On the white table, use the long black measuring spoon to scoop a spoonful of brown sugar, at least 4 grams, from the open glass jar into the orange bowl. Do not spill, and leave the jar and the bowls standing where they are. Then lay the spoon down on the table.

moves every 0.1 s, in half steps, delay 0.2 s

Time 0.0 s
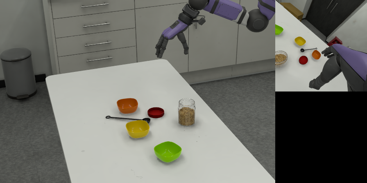C526 R526676691500600500404500473093t515490622i521603619m504605623r487605619l472601598e617653717

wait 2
Ri501500500r500493502l500498501
Ri502500500m501500500r500464501l501481507
Rm502500500r501441485l504457503
Ri502500500m502500500r503437465l509439482
Rr505459461l509450468
Rr503482470
Rr501497490l503491483
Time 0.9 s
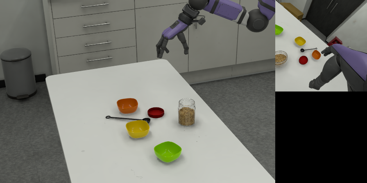C526 R526676691500600500404500473093t515490622i523603619m506605623r488549609l475561603e617653717

Rt500501500m500499500r500499493l502498494
R491496496500496500500t500509500i500492502m500491500l501499497
R476490490502490500500t500512500i500490503m500488500
R449478481502482500500t500511500m500488500
R429468471504472497500t500511500i500492502m500488500
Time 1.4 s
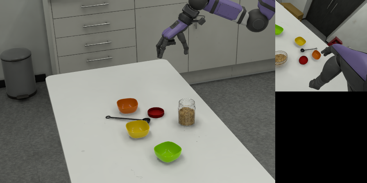C526 R526676691500600500404500472093t515492622i524602620m506603623r491532580l482533572e616652717

R415460464506466499500t500512500i500490501m500488500
R411456460504464501500t500510500i500488501m500488500
R416458457504462501500t500508500i500487500m500488500
R416454457505462503500t500506500i500488500m500488500
R419452453503462506500t500505500i500489500m500488500
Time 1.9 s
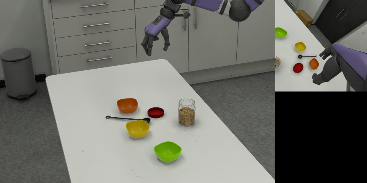C526 R508668683501600504414503449059t515510622i524586623m506583623r491532579l481532571e595638716

R423452450503460507500t500505500i500488500m500487500
R427450449504460511500t500507500i500488500m500492500
R432446446505460513500t500508500i500494500m500494500
R450454453504464511500t500508500i500495500m500497500
R464464464504472509500t500512500
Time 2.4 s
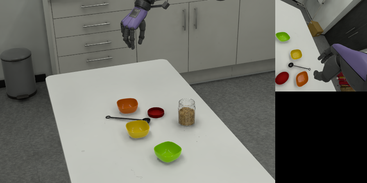C526 R487655671494600507438502422033t515519622i524567623m506565623r491532578l481532571e576613711

R482482481502484508500t500505499i499495499m500496499l501500499
R492492491501494504500t501515495i498491498m500492497r500499496l501499497
Rt500503499i500499500m500499500r500500499l501500500
Rt501510497i500496499m500497498r500499498l501500499
Rt499497502i501505501m500505501r500500501l500501502
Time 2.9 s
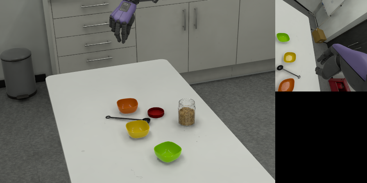C526 R478647663485599507455500410013t515532621i523560622m506560622r491532578l482532570e568595707

Rr500500501
hold
R500504500
R500512500e500514500
R502522500e500524500
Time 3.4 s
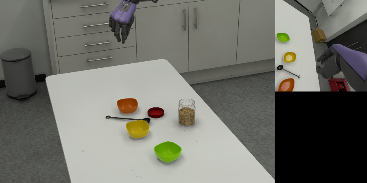C526 R478647663485599507455500411013t515534621i524562623m506562622r491531578l482532570e568595707

R502528500e500530500
R498532500e500534500
R498542500e500542500
R500548500e500546500
R500552500e502550500
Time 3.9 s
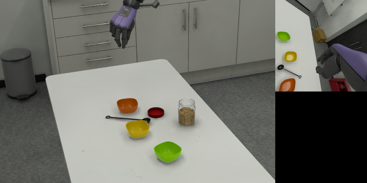C526 R478653663485599507455500411014t515533622i524562623m506562622r491531578l482532570e568601707

R500558500e502552500
R502554500e502550500
R500542500e500544500
R500538500e500542500
R500542500e500542500
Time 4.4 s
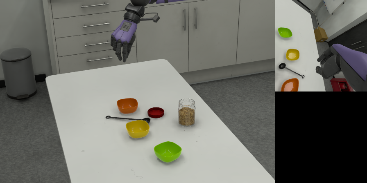C526 R478667663486599507455500411014t515533622i524562623m506562622r491531578l482532570e569614707

R500542500e500540500
R500540500e500540500
R500538500e500540500
R500538500e500540500
R500540500e500540500
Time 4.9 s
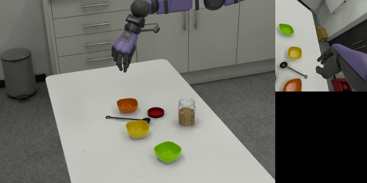C526 R478677663485599507455500411014t515533622i524562623m506562622r491531578l482532570e569625707

R500540500e500540500
R500540500e500540500
R500540500e500540500
R500538500e500538500
R500536500e500536500
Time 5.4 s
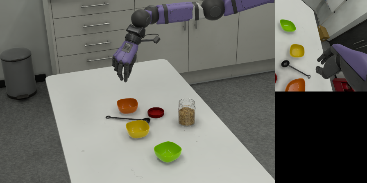C526 R478688663485599507455500411014t515533622i524562623m506562622r491531578l482532570e569636707

R500536500e500536500
R500534500e500536500
R500536500e500536500
R498536500e500536500
R500540500e500540500
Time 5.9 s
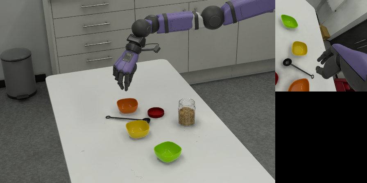C526 R478698663485599507455500411014t515533622i524562623m506562622r491531578l482532570e569646707

R500540500e500540500
R500540500e500540500
R500540500e500542500
R500540500e500542500
R500542500e500542500
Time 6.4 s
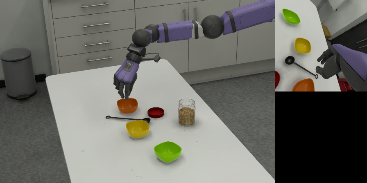C526 R478708663485599507455500411014t515533622i524562623m506562622r491531578l482532570e569656707

R500544500e500542500
R500542500e500540500
R500538500e500540500
R500538500e500542500
R500538500e500540500
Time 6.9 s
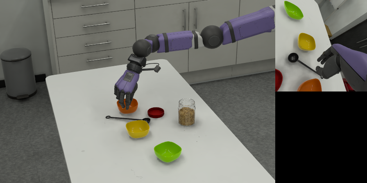C526 R478719663485599507455500411014t515533622i524562623m506562622r491531578l482532570e569667707

R500532500e498536500
R500524500e498530500
R500516500e498520500
hold
hold
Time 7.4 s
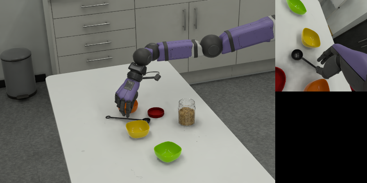C526 R478728663485599507455500411014t515533622i524562623m506562622r491531578l482532570e568677707

hold
R500504500
hold
hold
R500504500
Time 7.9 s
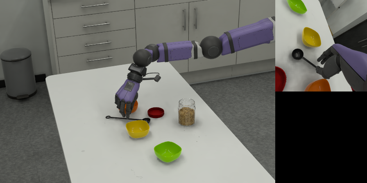C526 R478729663485599507455500411014t515533622i524562623m506562622r491531578l482532570e568678707

R500508502
R501510504
R499510504
R498512502
R500512502
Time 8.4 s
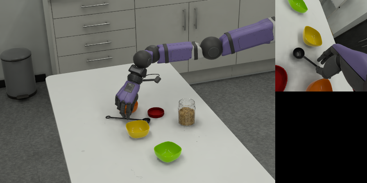C526 R478731663485599507455500411014t515533622i524562623m506562622r491531578l482532570e569678707

R500512502
R500512500
R500512500
R500514500
R500514500
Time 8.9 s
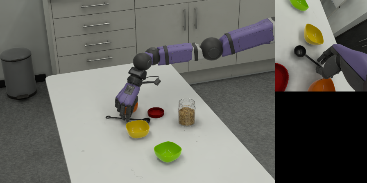C526 R478733664485599507455500411014t515533622i524562623m506562622r491531578l482532570e569679707

R500500500
hold
hold
hold
hold
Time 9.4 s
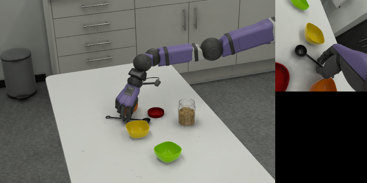C526 R478734664485599507455500411014t515533622i524562623m506562622r491531578l482532570e569680707

hold
Rt500501500i500501500
Rt500505500i500497499m500496500
hold
Ri500498500
Rt500504500m500496500
Rm500496500
R500502500t500499500i500498500m500501500
Ri500496499
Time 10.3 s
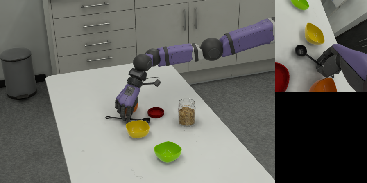C526 R478734664485599507455500411007t515538622i524560622m506559623r491531578l482532570e569680707

R500504500i500495499
Ri500496499
R500504500i500497499
Rt501503499i499500500m500499500r500500499
Rt501509497i499498499m500496498r500499496l501499498
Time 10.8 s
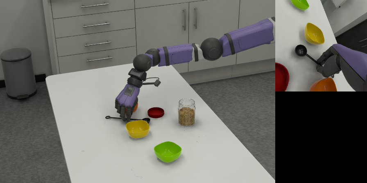C526 R478734664485599507455500411006t515537622i524556621m506560623r491531578l482532570e569680707

Rt502514495i499496499m500493497l502499496
Rr500499496
Rt502511496i499494498m500495498r500499496l502500496
Rr500499496l502499496
Rr500499496
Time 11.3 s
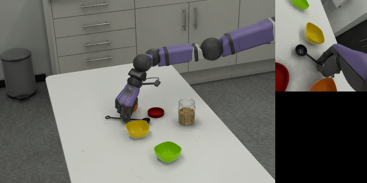C526 R478735664485599508455500411002t515540621i524556621m506558622r491531575l483531566e569680707

Rr500499496l501499496
hold
R502500500r500499496l500500497
R502492500r500499496l500500497e500490500
R500478500t501508497i499495499r500499496e500476500
R498462500t501506498i499496499m499497499r500500496e500464500
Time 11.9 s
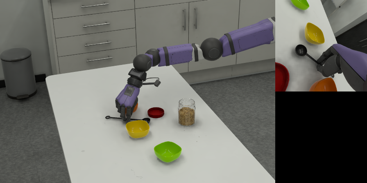C526 R478735664485599508455500411002t515540621i524556621m507558622r492529569l483530560e569680707

R498452500r500500496l500501499e500458502
R500448500e498454502
R500452500t501507497e500458500
R500462500e500462500
R500466500e500464500
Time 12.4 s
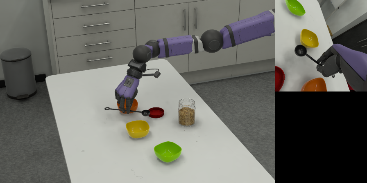C526 R478723664485599507455500411003t515539621i524556621m506558622r492528565l483531557e569671707

R500466500e500464500
R500464500e500464500
R500464500e500464500
R500466500e500466500
R500466500e500466500
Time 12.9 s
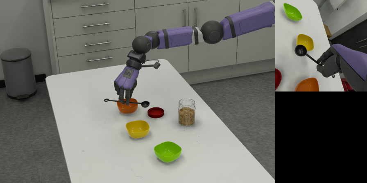C526 R478714664485599507455500411003t515539621i524556621m506558622r492528565l483531557e569661707

R500466500e500466500
R500468500e502466500
R500466500e502464500
R502462500e500462500
R500460500e500460500
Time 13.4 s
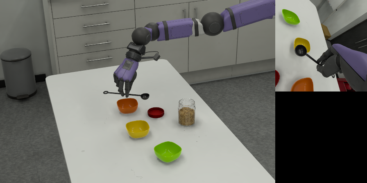C526 R478705664485599507455500411003t515539621i524556621m506558622r492528565l483531557e569652707

R500462500e500460500
R500460500e500460500
R500462500e500462500
R500468500e500464500
R500480500e502472500
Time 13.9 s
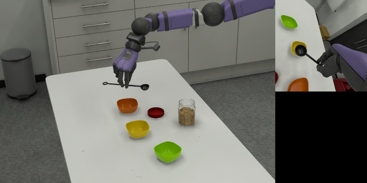C526 R478694664485599507455500411003t515539621i524556621m506558622r492528565l483531557e569641707

Re502486500
hold
hold
hold
R500496500500500502500
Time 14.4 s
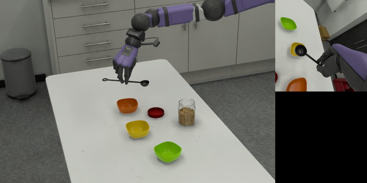C526 R478691664485599507455500411003t515539621i524556621m506558622r492528565l483531557e569636707

R504492491502498508500
R509490482503496516500
R517492472505496526500
R524496469504496532500
R536504466505494536500
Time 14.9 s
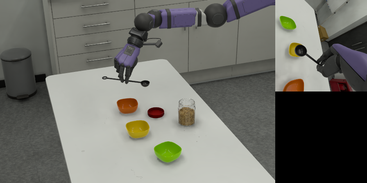C526 R479689661477597509457498410003t515539621i524556621m506558622r492528565l483531557e571642706

R544508467508494541500t500509497i499495499m500496499r500501498
R555510469511496545500t501511496i499494498m500495498
R568508474511496545500
R578504483513498546500t501512496m500494498
R586502493513500548500
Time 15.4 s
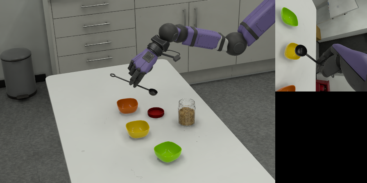C526 R489690653444582513463490408002t514539621i524555621m506558622r492529564l483531557e592672701

R598502503515500548500
R603500517515502548500
R603500525517504546500
R596502530516506540500
R579502531512506532500
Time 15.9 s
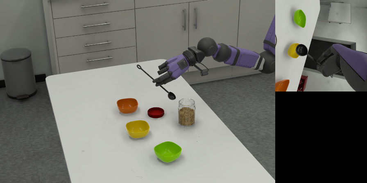C526 R512689653416550521469486406002t514540621i524555621m506558623r492529564l483531557e628694701

R556502524509506523500
R533502514507504513500t502509496m500495497
R513500506t502508497i499495499m500496498
Rt501507497
hold
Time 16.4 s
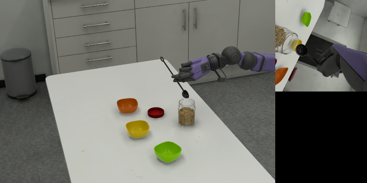C526 R528688659408529527468488406002t515539621i524555621m506558622r492529564l483531557e651700710

hold
hold
R502512498500498508500
R501524496499496516500
R506536497500496518500t502509497i499497499
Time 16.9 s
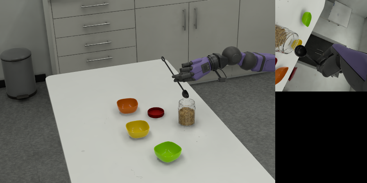C526 R528688659408529527468488406003t514539621i524555621m506558622r492529564l483531557e651700710

R507538495501496518500
R509542496503498516500
R510542498503498514500
R508534498502500510500
R506528499501500506500
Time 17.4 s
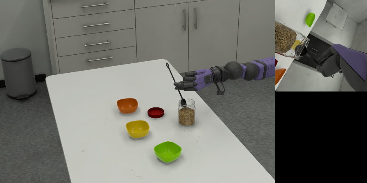C526 R530697658404514525473484405003t515539622i524555621m506558622r492529564l483531557e656700713

R506526497
R508526498
R507524497502500498500
R508522498499500496500
R506520499499500494500
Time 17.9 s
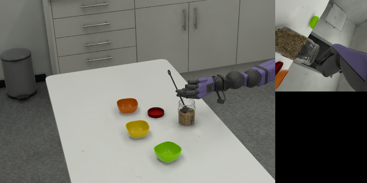C526 R531705657404510525474484405003t515539622i523555621m506558622r492529564l483531557e658700715

R506518499498500492500
R504510499495500485500
R498500500493500477500
R491492504492502471500
R485486505490504469500
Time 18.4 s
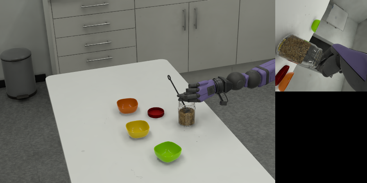C526 R532709657405520524472484405002t514539622i523555621m506558622r492529564l483531557e659700715

R481484506488504468500
R481484508488506468500
R479486508486506468500
R479488508485506466500
R478490510483504467500
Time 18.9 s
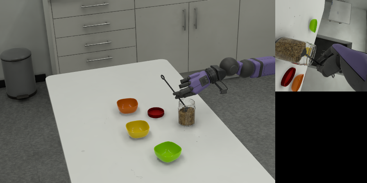C526 R529706658415547525464484408003t515539622i523555621m506558622r492529564l483531557e653700711

R478492510481504467500
R480496512481506467500
R480496512479506467500
R482494512479506467500
R482492514479508467500t502510496
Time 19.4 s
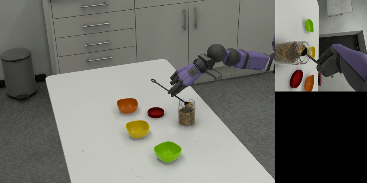C526 R524706661435574518455482413003t515539622i523555621m506558622r492529564l483531557e641699708

R484488511480508469500t502512495i499495498m499496498
R488484511482508469500t502513495m499495498
R492486510484506471500t502512495i499494498
R491486508487506476500
R496492503491504485500i499493498
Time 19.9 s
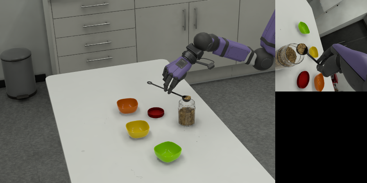C526 R521703664459591508443482420002t515540621i524556621m506557622r492529564l483531557e624694709

Rt502509496i499494498m500496498
Rt501508497
Rt501507498i499495499m500497499
Rt501508497
hold
